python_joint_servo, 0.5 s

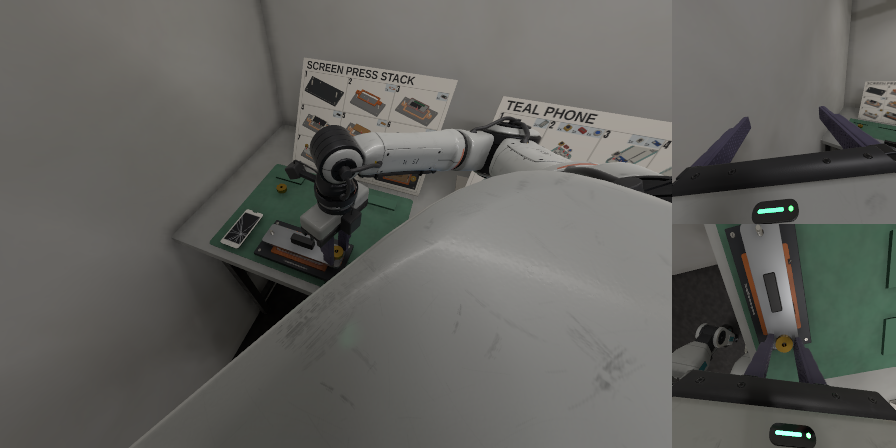R joints 48 59 -57 133 -108 101 60, 327 -235 50, 0 -1 -100, 10 -100 1, 37. L joints 6 44 70 134 -80 89 -4, 361 385 427, 91 -41 -11, -41 -91 0, 128. Torso joints 347. Base. Head -42 52. Camera 125 -50 506, 45 -41 -79, -68 -74 0
right.servo_j([0.841, 1.022, -0.996, 2.313, -1.893, 1.758, 1.055])
right.gripper.move(0.037)
left.servo_j([0.103, 0.764, 1.220, 2.342, -1.402, 1.552, -0.066])
left.gripper.move(0.128)
torso.move(0.347)
base.move(0.000, 0.000, 0.000)
head.move(-0.741, 0.914)

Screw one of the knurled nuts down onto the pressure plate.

right.servo_j([0.905, 1.049, -1.067, 2.314, -1.870, 1.713, -0.029])
head.move(-0.740, 0.914)
